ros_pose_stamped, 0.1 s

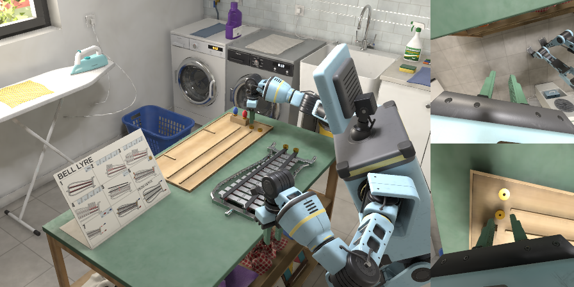R 551 -627 67, -1 1 -100, 5 100 1, 33. L 399 388 197, 1 -1 -100, -80 -59 0, 29. Base. Camera 408 1421 1145, 14 -85 -51, -99 -16 0
right_pose: {position: {x: 0.5510, y: -0.6266, z: 0.0668}, orientation: {x: -0.023, y: -1.000, z: -0.005, w: 0.005}}
right_gripper: {position: 0.0335}
left_pose: {position: {x: 0.3995, y: 0.3881, z: 0.1974}, orientation: {x: 0.893, y: -0.450, z: 0.005, w: 0.002}}
left_gripper: {position: 0.0291}
base: {forward: 0.0000, left: 0.0000, turn_left: 0.000}

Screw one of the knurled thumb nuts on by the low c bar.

right_pose: {position: {x: 0.5549, y: -0.6319, z: 0.0518}, orientation: {x: -0.010, y: -1.000, z: 0.000, w: 0.004}}
left_pose: {position: {x: 0.3992, y: 0.3883, z: 0.1973}, orientation: {x: 0.893, y: -0.450, z: 0.005, w: 0.002}}
base: {forward: -0.0001, left: 0.0002, turn_left: 0.000}
